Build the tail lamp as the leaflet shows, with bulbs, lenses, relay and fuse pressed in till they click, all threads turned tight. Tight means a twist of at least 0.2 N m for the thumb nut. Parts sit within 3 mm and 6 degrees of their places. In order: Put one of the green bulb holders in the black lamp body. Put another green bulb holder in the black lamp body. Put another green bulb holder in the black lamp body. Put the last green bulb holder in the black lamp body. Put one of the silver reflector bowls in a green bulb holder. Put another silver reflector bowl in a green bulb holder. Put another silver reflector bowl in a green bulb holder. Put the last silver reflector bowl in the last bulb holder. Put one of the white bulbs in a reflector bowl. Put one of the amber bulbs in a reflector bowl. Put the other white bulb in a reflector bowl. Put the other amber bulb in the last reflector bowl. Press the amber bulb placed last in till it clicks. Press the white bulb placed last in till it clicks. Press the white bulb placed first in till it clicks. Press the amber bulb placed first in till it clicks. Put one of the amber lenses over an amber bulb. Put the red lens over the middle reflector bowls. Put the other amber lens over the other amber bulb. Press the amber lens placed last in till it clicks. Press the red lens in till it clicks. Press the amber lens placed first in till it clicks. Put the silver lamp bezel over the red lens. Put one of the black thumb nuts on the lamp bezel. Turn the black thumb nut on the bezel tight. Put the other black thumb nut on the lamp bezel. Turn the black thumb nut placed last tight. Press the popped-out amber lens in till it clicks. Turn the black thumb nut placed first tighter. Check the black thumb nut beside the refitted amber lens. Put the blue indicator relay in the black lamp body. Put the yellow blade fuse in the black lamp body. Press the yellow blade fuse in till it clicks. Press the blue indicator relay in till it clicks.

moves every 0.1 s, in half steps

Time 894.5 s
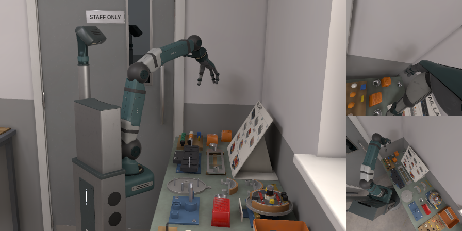C513 R542576752500600500577500564096t515488623i524605624m506606625e459555677

hold
hold
Ri501500500
Ri502500500m501500500
Rm502500500
Rm502500500
hold
Ri501500500
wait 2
R500496500
R500488500e500488500
R500476500e500474500
R500464500e498462500
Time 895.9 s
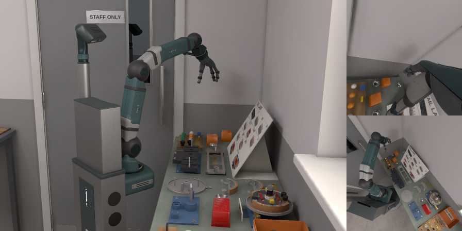C513 R542572752500600500577500564096t515488623i524605624m506606625e459553677

R500454500e502458500
R500444500e504456503
R500448500e502456502
R500452500e500456500
R500458500e500456500
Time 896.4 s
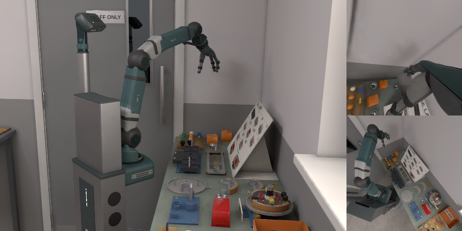C513 R542559752500600500577500564096t515488623i524605624m506606625e460541678

R500456500e500456500
R500456500e500456500
R500456500e500456500
R500458500e500456500
R500458498e500456500
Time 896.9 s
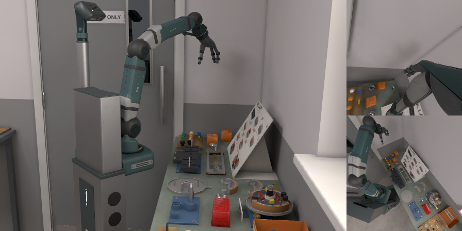C513 R542547752500600500577500564096t515488623i524605624m506606625e460530678

R500458498e500456500
R500458500e500456500
R500458500e500456500
R500456500e500456500
R500458500e500456500
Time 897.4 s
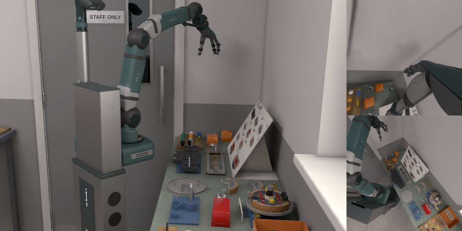C513 R542536752500600500577500564096t515488623i524605624m506606625e459518678

R500464500e498456498
R500474500e496460497
R500486500e496478497
hold
hold
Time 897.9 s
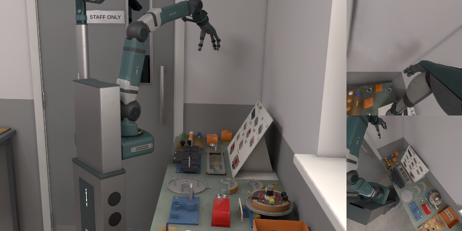C513 R542532752500600500577500564096t515488623i524605624m506606625e459511677

hold
hold
B500500499
B500500492
B499500480
R502500498 B498500466
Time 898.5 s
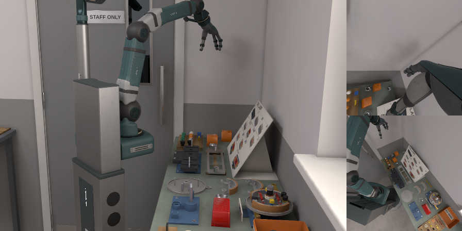C513 R546532748500600500579500561096t515488623i524605624m506606625e459511677

B497500454
B497500444
R500498498 B496500435
B496500429
B495500424
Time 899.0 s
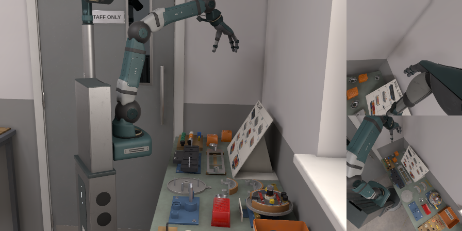C513 R561531720500600500591500542096t515488623i524605624m506606625e461511670

R500500498 B495500421
B495500420
B496500422
B496500425
B496500431
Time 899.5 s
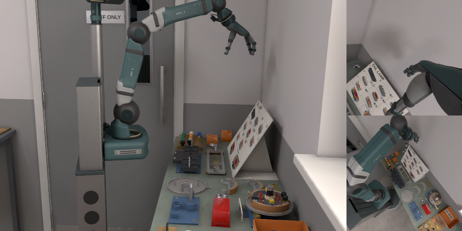C513 R572532682500600500599500515096t515488623i524605624m506606625e461511662

B496500439
B497500448
R500500500 B498500460
R500500502 B498500472
B499500485
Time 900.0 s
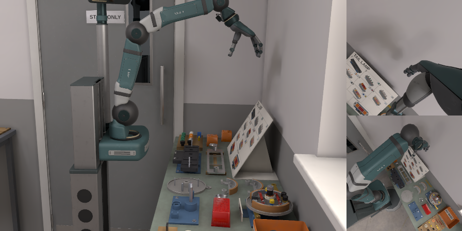C513 R572532660500600500600500499096t515488623i524605624m506606625e460511657

R500498502 B499500493
B497500491
B494500480
B491500467
R496500497 B488500457
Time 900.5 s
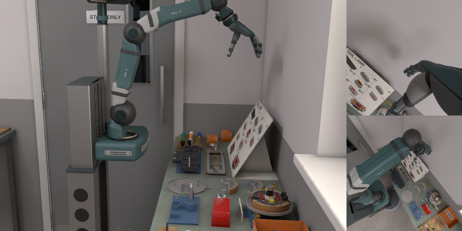C513 R569531650500600500600500492096t515488623i524605624m506606625e458511655

R498500498 B485501447
B482501438
B480501431
R500500498 B479501427
B478502421
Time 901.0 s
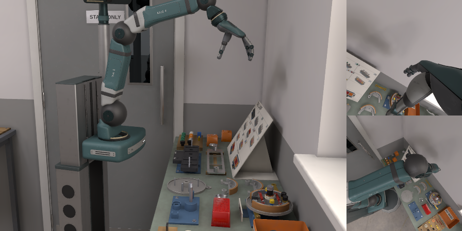C513 R554531619500600500595500469096t515488623i524605624m506606625e448511650

B477502417
B476502416
B476502418
B477502419
B478502423
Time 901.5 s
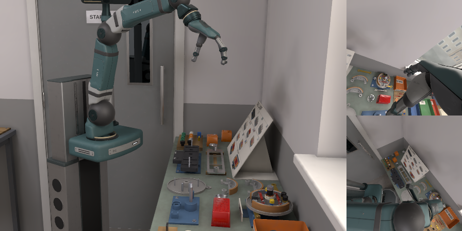C513 R525531586500600500582500442096t515488623i524605624m506606625e433511647

B480502428
B481501436
B483501443
R500500500 B486501452
B489501461
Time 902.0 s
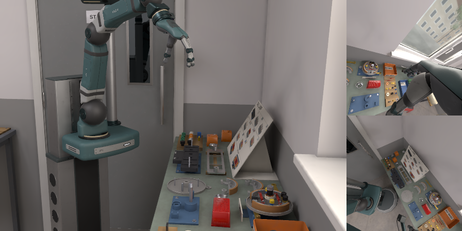C513 R499531569500600500567500426096t515488623i524605624m506606625e422511649

B492501473
R502500500 B495501484
R502500502
hold
hold
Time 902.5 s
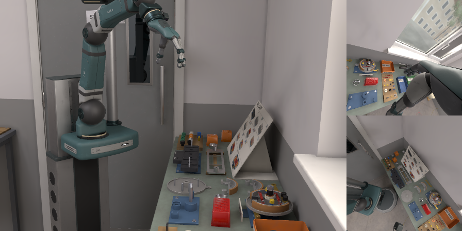C513 R495532567500600500565500424096t515488623i524605624m506606625e419511649

hold
R502494511500498500500t500502501i500497501m500498500
R506492523500496500500t500511501i500485501m500488500
R513508545500490500500t500512501
R520530564500486500500t500512501i500489500m500488500
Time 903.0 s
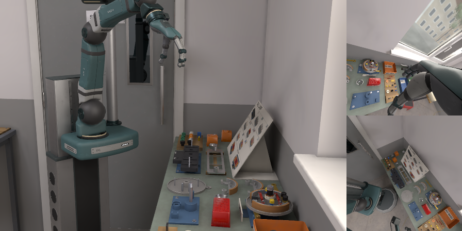C513 R496532573500600500568500427082t515497624i524591626m506596625e417510652

R525546581500482500500t500508501i500490500m500488500
R529554592500480500500t500504499i500489500m500488500
R531558594500478500500t500502498i500489500m500488500
R532558597500478500500t500507499i500489500m500488500
R532558597502476500500t500510500i500489500m500488500
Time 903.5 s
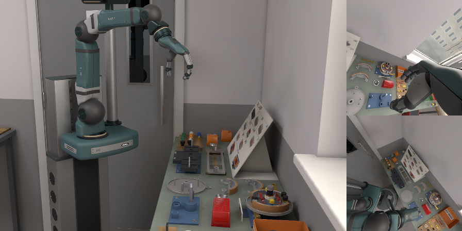C513 R503547596500600500581500441055t515507625i524576626m506578625e408510661

R532558599502476500500t500511500i500494500m500490500
R532560599502476500500t500511500i500495500m500495500
R532558599502476500500t500511500m500497500
R534558599500474498500t500503499i500496499m500497499
R534558599500474498500t501515497i499491498m500491497
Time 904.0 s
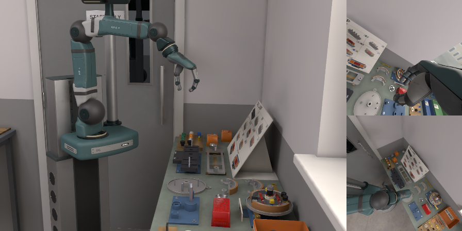C513 R511563620500600499592500461033t515521624i524568625m506569625e402510664

R532558601502474500500t500504499i500498499m500498499
R530558600502474500500t501514498i499495499m500495499
R528558602502474500500t499497501i500505501m500505502
R523558603502474498500
R521558605500474498500
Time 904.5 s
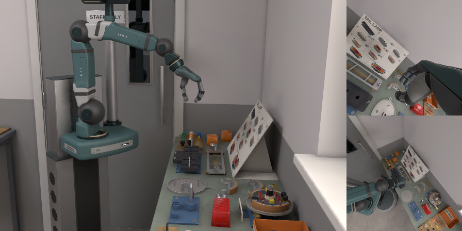C513 R517578645500600500599500483027t515526624i523568625m506569625e402510662

R517558604500474500500t500497501
R513558606502474500500
R510558607502474500500
R506556607502474500500
R503556606502474500500
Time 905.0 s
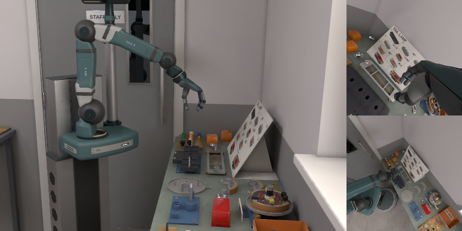C513 R519593671499600500600501507030t515524624i523569625m506569625e407510660

R498556607502474500500
R496554607502474498500
R494556608502474498500
R492556608502474500500
R490556608502474500500
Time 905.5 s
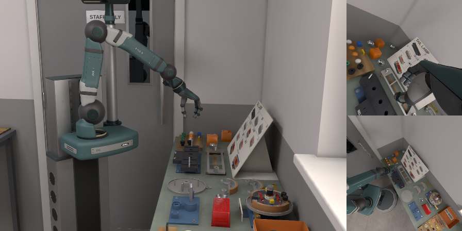C513 R518607697500600499595501530030t515524624i523569625m506569625e417510662

R490556608502476500500
R488554608502476500500
R488554609502476500500
R488556608502478500500
R490556608502478498500
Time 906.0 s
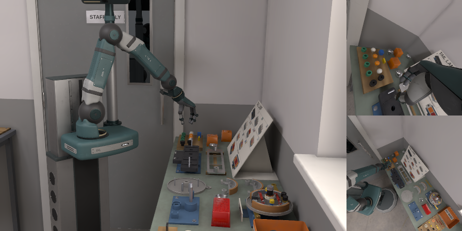C513 R515622723499600499587501549030t515524624i523569625m506569625e431513671

R490556608502478498500
R488554608502480500500
R488556608502480500500
R489556604500482500500
R490552596502484500500
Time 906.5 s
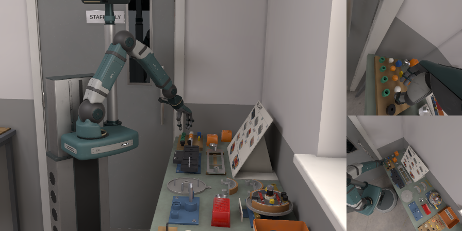C513 R512636749499600499577501564030t515524624i523569625m506569625e443521686

R490548582502486500500
R493540556
R497532532502496498500
R498518514
hold
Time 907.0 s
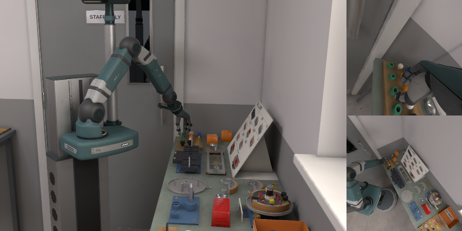C513 R511644759500600500574500568030t515524624i523569625m506569625e448528695

R500500500500500500500
R500500500
hold
R500502500
R500508500
R500518500
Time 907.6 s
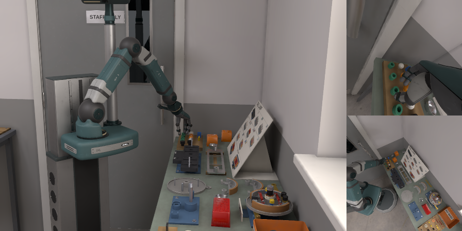C513 R511646759500600500574500568030t515524624i523569625m506569625e448528696

R500528502
R500534502
R500532500
R500522500
R500512500
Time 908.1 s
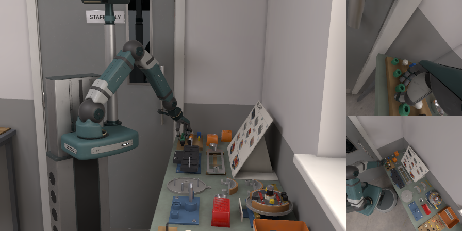C513 R511653760500600500574500568030t515524624i523569625m506569625e452532699

hold
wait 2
Rt500506500i500496500m500495500
hold
Ri500495500m500495500
Rt500505500i500495500m500495500
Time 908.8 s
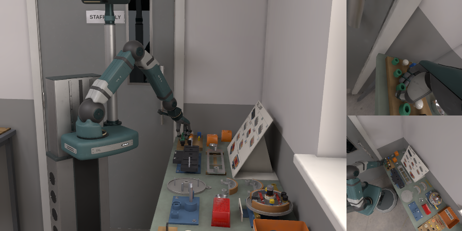C513 R511653760500600500574500568020t515530625i523564625m506564625e452532699

Rt500504500i500495500m500495500
Rt500499500i500495500m500495500
Ri500497500m500499500
Rt500506498i500499499m500498498
Rt501512497i500499499m500498498
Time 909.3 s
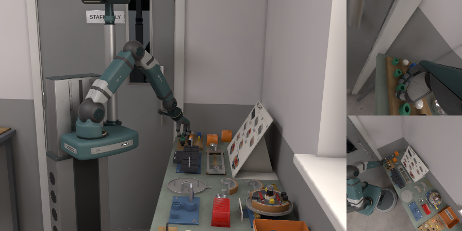C513 R511653760500600500574500568016t515530624i524561625m506561625e452532699

Rt501515496i500497499m500496498
R498492500t501512497i499496499
R500478500i499495498m500495498
R501464496m500494498
R500454490
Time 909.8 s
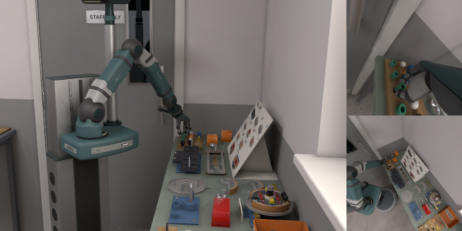C513 R511648759500600500574500568014t516532624i524561625m506562625e450530697

R498452465500504500500
R497458433500510500500
R498470404500516500500
R498484388500520500500
R501494383500520502500
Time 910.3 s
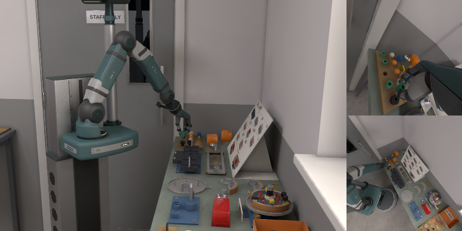C513 R511640738500600501581500558014t516532624i524561625m506562625e443521686

R504496381498522502500
R506494381500524500500
R508494378500526500500
R512496378498526500500
R516496379498528502500
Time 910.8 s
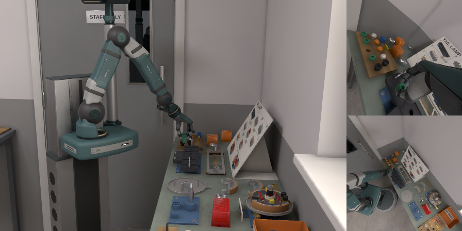C513 R512638709500600501592500539014t516532624i524561625m506562625e439516673

R519494377498530502500
R521494376498530500500
R523500384498528500500
R525512397498526500500
R521522422498520500500
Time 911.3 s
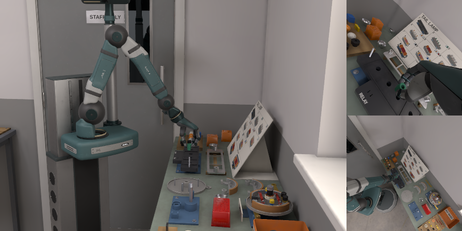C513 R517639681500600501599500515014t516532624i524561625m506562625e438515665

R512530453
R506526479498504500500
hold
R501504496
hold
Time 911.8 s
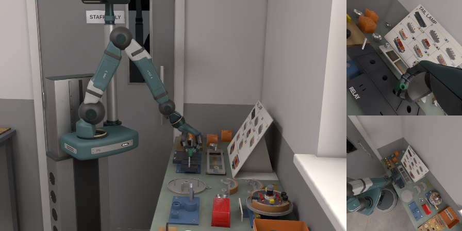C513 R518643677500600500599500512014t516532624i524561625m506562625e443517664

hold
R500504500498498498500
R498508498
R498516498498498498500
R498522500
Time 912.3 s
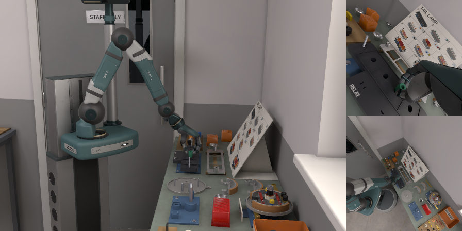C513 R518646677501600499599499514014t516532624i524561625m506562625e444517664

R500524500
R500518500
R500510500
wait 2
Rt501505499i500498500m500497499
Rt500501500i500501500m500500501
Rt500498500i500502500m500502500
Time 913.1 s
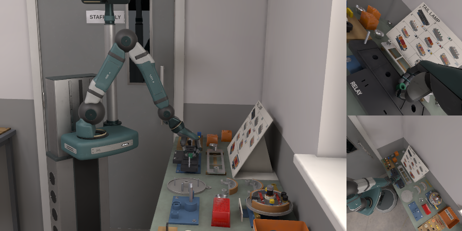C513 R518649677501600499599499514016t516531625i524562625m506562626e448519665

Rt500496500i500504500m500504500
Rt500493499i500507500m500508499
Rt500494500
Rt500496500m500504500
Rt500499500
